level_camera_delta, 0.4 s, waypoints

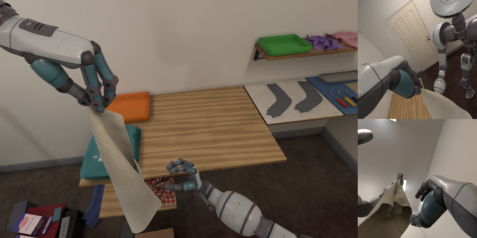R -77 679 350, -86 -43 -29, 28 -85 44, 56, tips 21 20 153, 30 96 155, 6 96 154. L -170 222 278, 17 99 2, -98 17 -9, 0, tips 17 -48 154, 30 -56 153, 11 -62 154. Base. Camera 1660, -5 71 71, 100 6 0

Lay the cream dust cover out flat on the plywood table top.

R466495467525504530501t500500500i500500500m500500500 L500473500500500500501t509459480i498521489m496514492 B500500500
